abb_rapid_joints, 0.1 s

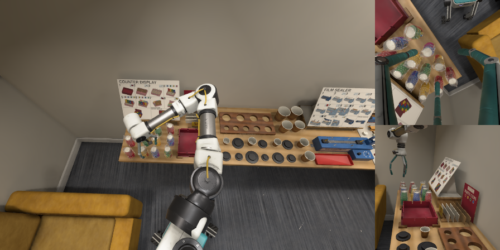R joints 91 68 -108 127 80 -76 7, 452 -300 204, 0 0 -100, 59 80 0, 113, tips 0 -62 200, 55 32 200, -55 32 200. Torso joints 509. Base. Head -59 60. Camera 10 -68 1212, 26 -43 -86, -86 -52 0
MoveAbsJ [91.2,67.7,-107.9,126.9,80.1,-76.5,6.8], vmax, fine, tool0;
g_MoveTo 113.5;
Set_thumb [0.0,-62.2,199.7];
Set_index [55.2,31.6,199.8];
Set_middle [-55.2,31.6,199.8];
Set_torso [509.2];
Set_base [0.0,0.0,0.0];
Set_head [-59.0,59.5];

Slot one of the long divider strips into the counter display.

MoveAbsJ [89.8,76.2,-107.6,126.4,78.9,-75.9,11.6], vmax, fine, tool0;
g_MoveTo 94.1;
Set_thumb [0.0,-51.2,199.8];
Set_index [45.1,25.7,199.8];
Set_middle [-45.2,25.6,199.8];
Set_base [0.0,0.1,0.0];
